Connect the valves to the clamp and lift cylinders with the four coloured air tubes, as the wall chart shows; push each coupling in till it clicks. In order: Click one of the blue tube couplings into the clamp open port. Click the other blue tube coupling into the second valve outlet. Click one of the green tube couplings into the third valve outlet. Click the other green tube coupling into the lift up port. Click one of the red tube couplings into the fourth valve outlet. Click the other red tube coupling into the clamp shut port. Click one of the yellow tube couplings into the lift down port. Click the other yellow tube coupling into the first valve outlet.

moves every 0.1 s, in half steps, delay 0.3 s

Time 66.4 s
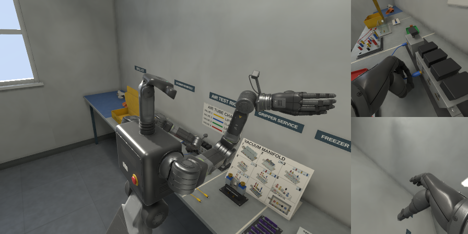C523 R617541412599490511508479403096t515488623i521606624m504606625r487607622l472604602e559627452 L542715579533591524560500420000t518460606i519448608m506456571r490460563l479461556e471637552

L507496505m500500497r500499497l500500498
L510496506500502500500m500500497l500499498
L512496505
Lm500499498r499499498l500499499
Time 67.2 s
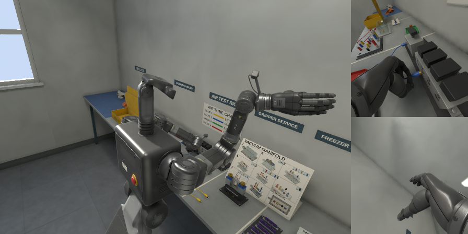C523 R616541412599489511508479403096t515488623i521606624m504606625r487607622l472604602e559628452 L542715579532592524559500420000t518460606i519448608m506456564r490458557l479459552e472638551

hold
L515492506
L517490506
L519488510
L520488512
L520490512e514490497
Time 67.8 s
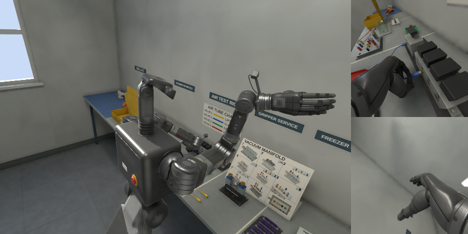C523 R616541412599489511508479403096t515488623i521606624m504606625r487607622l472604602e559628452 L542715579532592524559500420000t518459606i519448608m506455563r490457556l478458551e472638551

hold
hold
hold
hold
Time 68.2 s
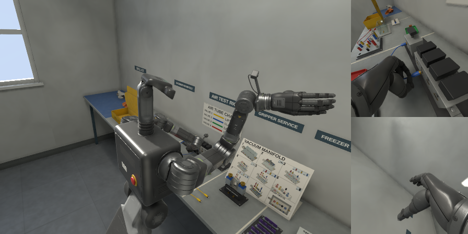C523 R616541412599489511508479403096t515488623i521606624m504606625r487607622l472604602e559628452 L542715579532592524559500419000t518459606i519448608m506455563r490457556l478458551e473637551

L520488514
L521488516
L521488518
L524488518
hold
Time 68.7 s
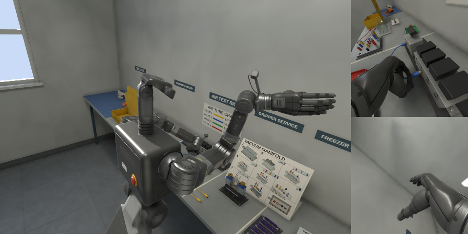C523 R616541412599489511508479403096t515488623i521606624m504606625r487607622l472604602e559628452 L542715579532592524559500419000t518459606i519448608m506455563r490457556l478458551e473637551

hold
hold
hold
Rm500499500
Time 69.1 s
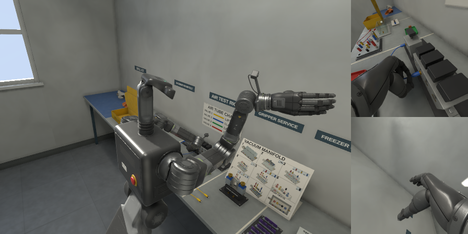C523 R616541412599489511508479403096t515488623i521606624m504606625r487607622l472604602e559628452 L543714580532592524559500419000t518459606i519448608m506455563r490457556l478458551e473637551

Ri498500500m500485500r500492501l500499501
Ri496500500m500453485r500462496l502480507
Ri495500500m501445465r502437471l505448498
Rm502459453r502447450l507438471
Ri498500500m502483465r502474452l505459452
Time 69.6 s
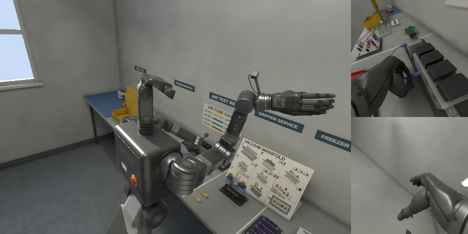C523 R616541412599489511508479403096t515488623i520606624m504596625r487601622l472603603e559628452 L543714580532592524559500419000t518459606i519448608m506455563r490457556l478458551e473637551

Rm501495483r501496473l502487464
Rl500500483
Rr500500497
Rm500500499l500501497 L514496508t504476480i506524479r500500501l500500501
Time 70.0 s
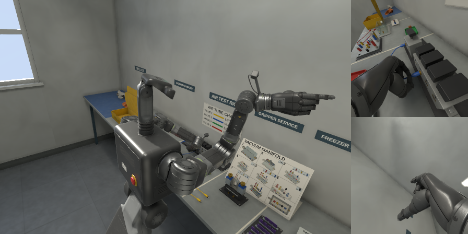C523 R616541412599489511508479403072t515488623i516605624m506544577r490540572l479538570e559628452 L543714580532592524559500419000t518459606i519448608m506455563r490457556l478458551e473637551

Rr500500499l501500498 L503496501t502488491i503512490m500502503r500500503l501502502
Rl501500499 L498496497t500503498i500496498m500500506r500502508l501503505
Lt500510501i499489499m500501507r500502505l501502507
Lt500511501i499488500r500501503
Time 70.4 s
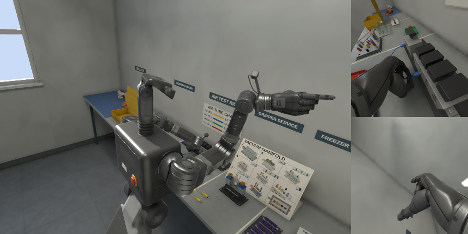C523 R616541412599489511508479403072t515488623i515606624m506544575r490540566l478539561e559628452 L543714580533591524559500419000t518460606i519448608m506455563r490457556l478458551e473637551

Lm500500502r500500502
L497482495t499502500i499498501m500500504r500500502l500500502
L496460498t500499500r500500502
L485438506501506497500r500500502
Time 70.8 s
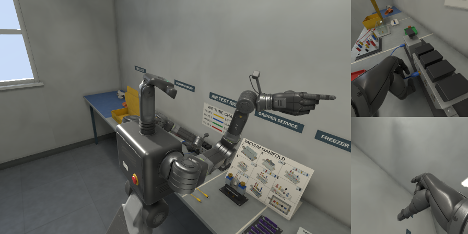C523 R617541413599490511508479403072t515488623i515606624m506544574r490540566l479539560e559628452 L544714580533591524559500419008t518469607i518437607m506457570r490459562l479461558e473637552

L459426521503516494500i500501500e429452538
L441420533506526490500e394444544
L437420535507534487500e376446536
L442414531505538484500e371448524
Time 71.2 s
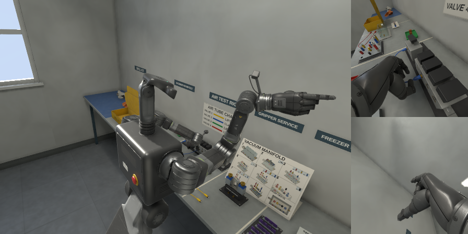C523 R617541412599490511508479403072t515488623i515606624m506544574r490540566l479539560e559627452 L541706580535591523557500418008t518469607i518436608m506457574r490459565l479461560e470633554

L453406527504538482500
L462402522502538483500
L465398520502538483500
L463398521499538482500
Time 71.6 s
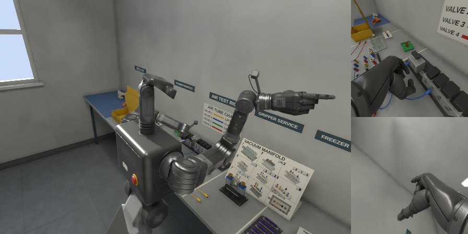C523 R616541413599489511508479403072t515488623i515606624m506544574r490540566l479539560e559627452 L530689587548586517536498407008t518469607i518437608m506457574r490459566l479461560e446622561

L462398522499538482500
L462398522502536483500
L463398521502538483500
L464400522502538483500
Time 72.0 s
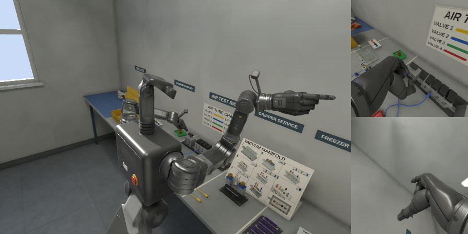C523 R617541412599490511508479403072t515488623i515606624m506544574r490540566l479539560e559628452 L523670591560580503511496401008t518469607i518437608m506457574r490459566l479461560e422615559

L464400522501538481500
L466404521502536483500
L471412518501532486500
L477428513500528488500
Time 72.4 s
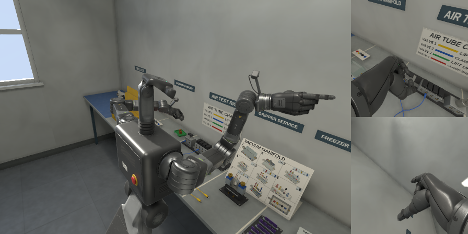C523 R617541412599489511508479403072t515488623i515606624m506544574r490540566l479539560e559628452 L516650595568572487485497401008t518469607i518437608m506457574r490459566l479461560e406612553

L483446507500520491500
L490466503501514493500
hold
hold
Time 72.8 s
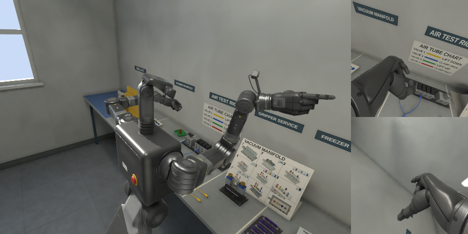C523 R616541412599489511508479403072t515488623i515606624m506544574r490540566l479539560e559628452 L510633599571565473464500407008t518469607i518437608m506457574r490459566l479461560e400611550

hold
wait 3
L500500496
hold
hold
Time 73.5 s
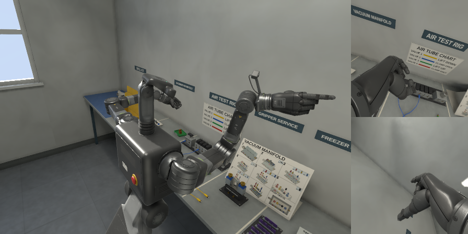C523 R617541412599490511508479403072t515488623i515606624m506544574r490540566l479539560e559628452 L510631599571564470460501408008t518469607i518437608m506457574r490459566l479461560e399611550

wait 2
R499496498497502499500
R496490500493504499500
R490484503487508498500e512504489
R488476507485512497500e520506482
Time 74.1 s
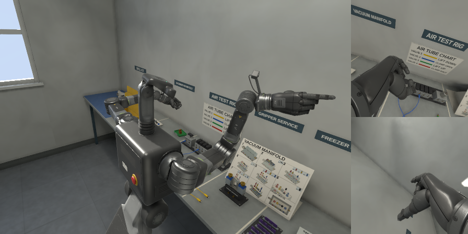C523 R617541412599490511508479403072t515488623i515606624m506544574r490540566l479539560e559628452 L510631599571564470460501408008t518469607i518437608m506457574r490459566l479461560e399611550

R485472513479516496500e525510475
R481468520474518494500e527510471 L502496496
R476464527468520493500e531512466
R471456537467520486500e534508462
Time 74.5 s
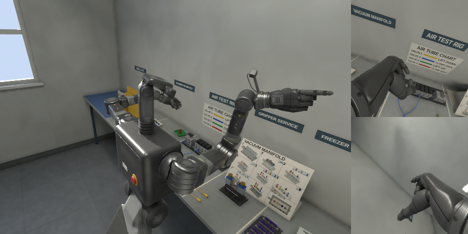C523 R615538414599489506503471404072t515488623i515606624m506544574r490540566l479539560e561628450 L510631599571564470460500408008t518469607i518437608m506457574r490459566l479461560e399611550

R461440552465516478500e538500458
R446424572465506467500e542486453
R430408592466492455500e544470452
R412398612464474444500e545454449
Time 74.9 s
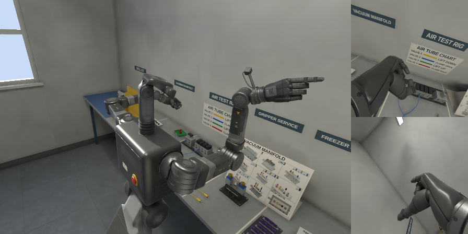C523 R610531419599484496488453413072t515488623i515606624m506544574r490540566l479539560e567630443 L510631599571564470460500408008t518469607i518437608m506457574r490459566l479461560e399611550

R396398630461462439500e544440448
R389416641456454442500e540432445
R390442652449450446500e538428437
R402474652445448455500e534424430
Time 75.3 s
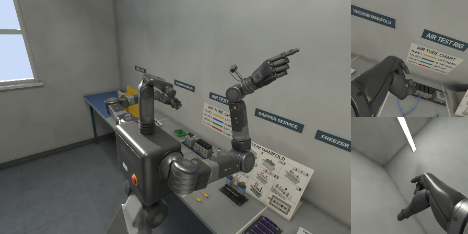C523 R597513438590456506475439425072t515488623i515606624m506544574r490540566l479539560e576624434 L510631599571564470460501408008t518469607i518437608m506457574r490459566l479461560e399611550

R426508650441450464500e530426423 Le500500500
R454536638439454477500e524428417
R481556621438458491500e517428417
R502564598445464504500e509428422
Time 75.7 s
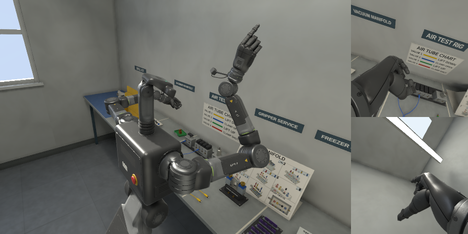C523 R575500470561437548472426439072t515488623i515606624m506544574r490540566l479539560e583610422 L510631599571564470460501408008t518469607i518437608m506457574r490459566l479461560e399610550

R511562572456472516500e498424432
R514554549468480525500e489420444
R517544530479488532500e482418453
R524538514486496533500e477422460
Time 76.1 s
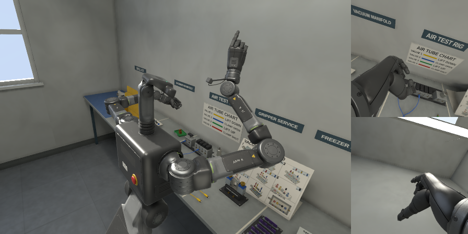C523 R569511497538460583479409465072t515488623i515606624m506544574r490540566l479539560e587597407 L510631599571564470460501408008t518469607i518437608m506457574r490459566l479461560e399610550

R537536500492504534500e474426462
R550532488496510534500e472432463
R561528475500514532500e469438462
R567524464502518529500e469446462
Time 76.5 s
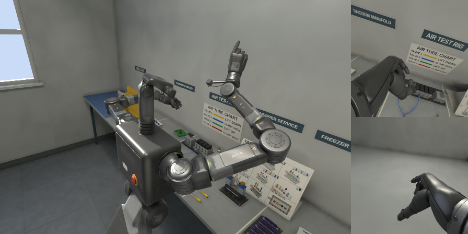C523 R573522505535481592500402480072t515488623i515606624m506544574r490540566l479539560e584582397 L510631599571564470460501408008t518469607i518437608m506457574r490459566l479461560e399611550

R569520456504520528500e470452464
R567514448508520526500e471456466
R565512445511520524500e472462467
R562510442512520521500e474468471
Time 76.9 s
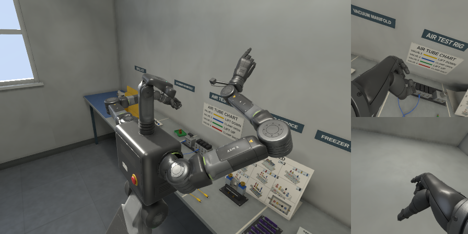C523 R585528502546490588520404479072t515488623i515606624m506544574r490540566l479539560e578570389 L510631599571564470460500408008t518469607i518437608m506457574r490459566l479461560e399611550

R554508444510520517500e476474474
R546504447510518513500e480478477
R537504452509514511500e483482482
R528502461508512509500e487486485
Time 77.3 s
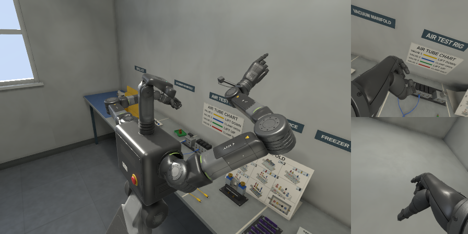C523 R599532491559493581532410469072t515488623i515606624m506544574r490540566l479539560e573562382 L510631599571564470460501408008t518469607i518437608m506457574r490459566l479461560e399611550

R521502472506508506500e491490492
R513500483504506502500e494494497
hold
hold
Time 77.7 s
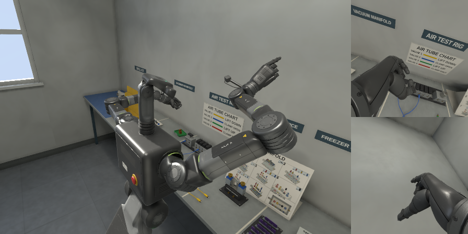C523 R607533482567493574535415460072t515488623i515606624m506544574r490540566l479539560e570559378 L510631599571564470460501408008t518469607i518437608m506457574r490459566l479461560e399610550

hold
R500498496
hold
R503502494501500502500
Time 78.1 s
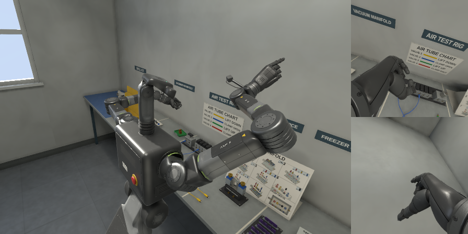C523 R608533480569493572535416458072t515488623i515606624m506544574r490540566l479539560e569558377 L510631599571564470460501408008t518469607i518437608m506457574r490459566l479461560e399611550

R522512485499504507500
R554536470501508518500
R594564447503514530500
R628600421504522544500
R648636396503528554500
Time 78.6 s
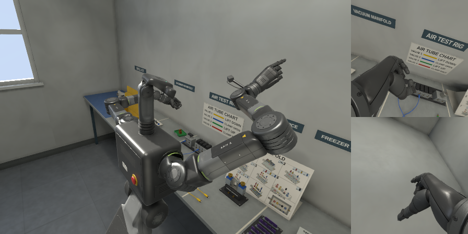C523 R611534478571495571537417458072t515488623i515606624m506544574r490540566l479539560e569559377 L510631599571564470460501408008t518469607i518437608m506457574r490459566l479461560e399611550

R654672370503532563500
R647704346503536570500
R628730324503540574500
R597742310503542574500
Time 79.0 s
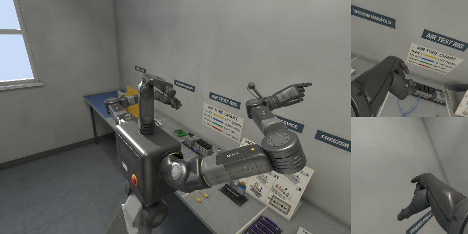C523 R636558462579517559553433449072t515488623i515606624m506544574r490540566l479539560e575570370 L510631599571564470460501408008t518469607i518437608m506457574r490459566l479461560e399611550

R563742302502542572500
R527732299503542570500
R495712308502540565500
R473678327504536555500
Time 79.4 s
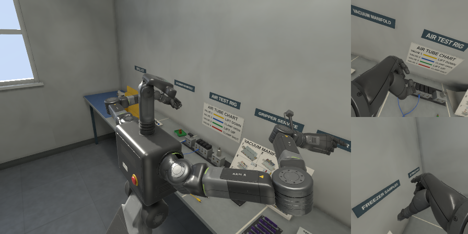C523 R660605426574555539563464431072t515488623i515606624m506544574r490540566l479539560e578589354 L510631599571564470460501408008t518469607i518437608m506457574r490459566l479461560e399611550

R461644354503530546500
R460608385502524536500
R467570422500516525500
R481536458501510513500
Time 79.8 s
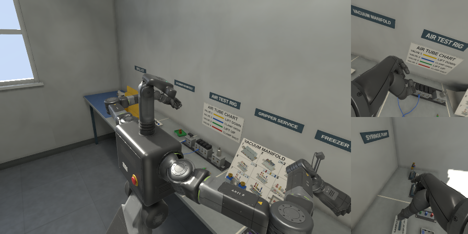C523 R658647388552582524552492415072t515488623i515606624m506544574r490540566l479539560e571605338 L510631599571564470460501408008t518469607i518437608m506457574r490459566l479461560e399611550

R491512484
hold
hold
hold
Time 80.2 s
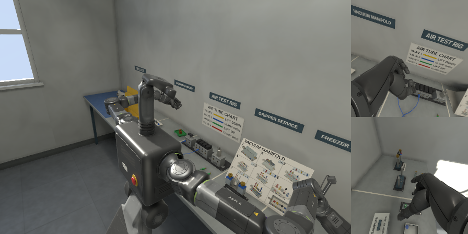C523 R652661373542589520544500410072t515488623i515606624m506544574r490540566l479539560e565610331 L510631599571564470460501408008t518469607i518437608m506457574r490459566l479461560e399611550

hold
hold
R502498499
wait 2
R500498500
hold
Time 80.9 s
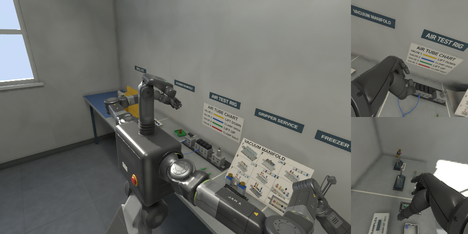C523 R652661373542589520544500410072t515488623i515606624m506544574r490540566l479539560e565610331 L510631599571564470460501408008t518469607i518437608m506457574r490459566l479461560e399611550

hold
R499522503499500503500t500504501i500497501
R501546506t500509502i500491502
R500562509t500511501i500489501
R502558508498498501500t500512500i500488499
R500538504t500510496i500489493
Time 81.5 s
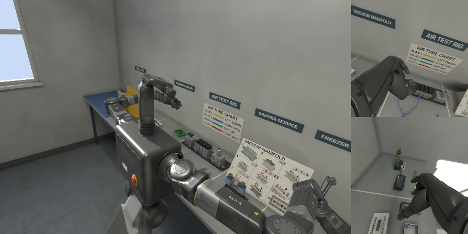C523 R652663373541589520544500410068t515490624i515604624m506544574r490540566l479539560e565610332 L510631599571564470460501408008t518469607i518437608m506457574r490459566l479461560e399611550

Rt500510490i500488485
Rt500512483i500488484
Ri501490489
Rt501510491i502490496
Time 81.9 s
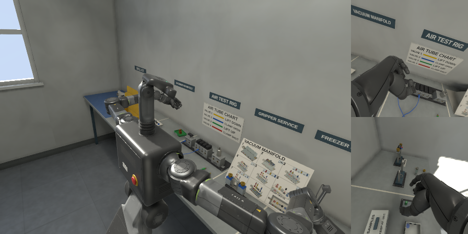C523 R652673375540589520544500410044t515505623i516586621m506544574r490540566l479539560e568610334 L510631599571564470460501408008t518469607i518437608m506457574r490459566l479461560e399611550

Rt501511497i501490500
Rt501510499i500495500 B500502499
Rt501508500i500495500 B500507499
Rt500502498i501494497m500500499r500500499l500501499 B501513500
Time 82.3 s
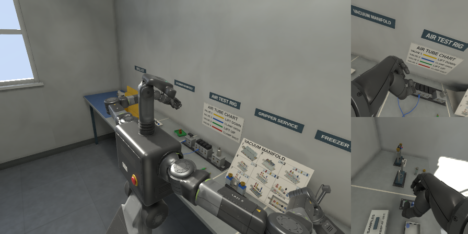C523 R652673375540589520544500410024t516518607i517572608m506544574r490540566l479539560e568610334 L510631599571564470460501408008t518469607i518437608m506457574r490459566l479461560e399611550

Rt499494500i500499500m500500501r500501500 B501519501
Rt500498500i500500501m500500501r500500501 B501525500
Rt501502501m500500501r500500501 B501530500
Rt501504500 B502536500
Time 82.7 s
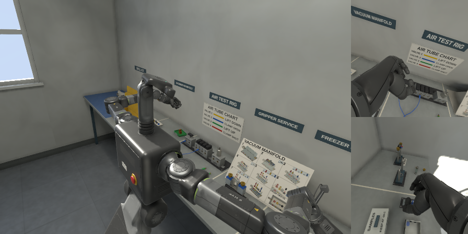C523 R650673377540589520544500410012t517527606i518564606m506544574r490540566l479539559e566610336 L509630601571564470460501408008t518469607i518437608m506457574r490459566l479461560e398611552

Rt500505499i501495498m500500499r500500499 B502540500
Rt500501500i500500499 B502545500
Rt500501500i500501500 B502549500
B502554500
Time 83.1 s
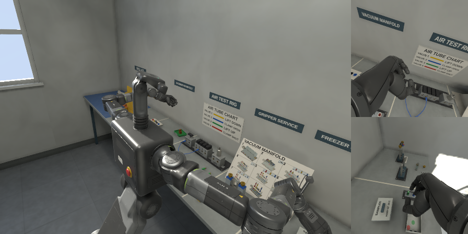C523 R642673389540589520544500410013t517527606i517566608m506543575r490540566l479540559e560610347 L501631613571564470460501408008t518469607i518437608m506457574r490459566l479461560e391611562

Rl500499501 B502557500
B502560500
Rr500500501 B503563500
B503565500
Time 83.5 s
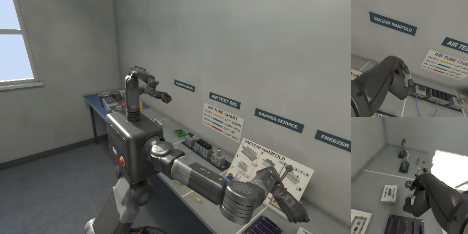C523 R630673407540589520544500410011t517528606i518566608m506543574r490540566l479540559e548610364 L489631631571564470460501408008t518469607i518437608m506457574r490459566l479461560e379611580

B503568500
B503569500
B503571500
B503570500
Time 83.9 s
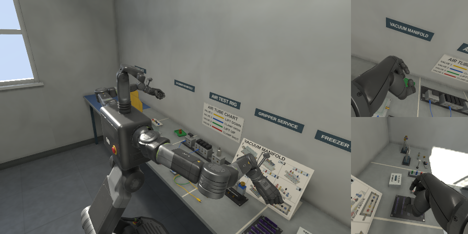C523 R615673429540589520544500410011t517528606i518566608m506543574r490540566l478539560e533610386 L473631653571564470460501408008t518469607i518437608m506457574r490459566l479461560e365611602

B503570499
B503569499
B502569500
B502567501
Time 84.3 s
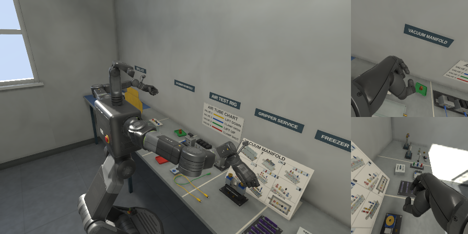C523 R598673454540589520544500410011t517528606i518566608m506543574r490540566l478539560e516610411 L457631678571564470460501408008t518469607i518437608m506457574r490459566l479461560e348611627

B503564500
B503561500
B502559500
B502555500
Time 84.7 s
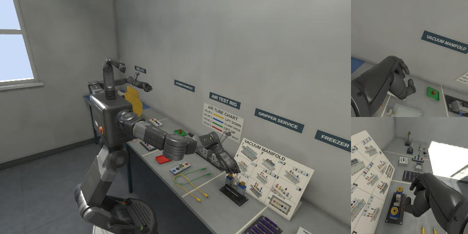C523 R582673478540589520544500410011t517528606i518566608m506543574r490540566l478539560e500610435 L440631703571564470460501408008t518469607i518437608m506457574r490459566l479461560e332611651

B502551500
B502547500
B502543500
B502538500
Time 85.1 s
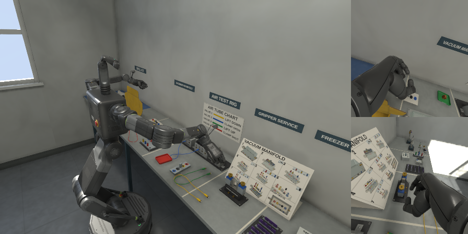C523 R568673499540589519544499410011t517528606i518566608m506543574r490540566l478539560e486610456 L427631723571564470460501408008t518469607i518437608m506457574r490459566l479461560e318611672

B501533500
B501526500
B501521500
B501515500
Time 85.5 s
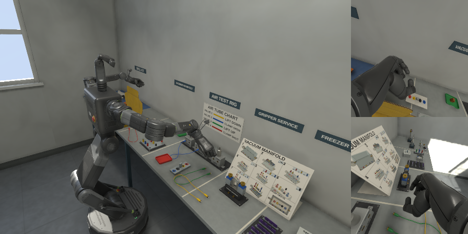C523 R558673514540589519544499410011t517528606i518566608m506543574r490540566l478539560e475610471 L417631738571564470460500408008t518469607i518437608m506457574r490459566l479461560e307611687

B500510500
hold
hold
hold
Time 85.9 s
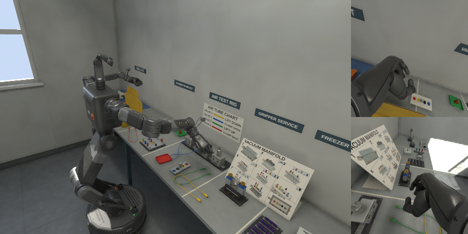C523 R554673520540589519544500410011t517528606i518566608m506543574r490540566l478539560e470610479 L412631745571564470460501408008t518469607i518437608m506457574r490459566l479461560e302611695

hold
hold
hold
R498518501
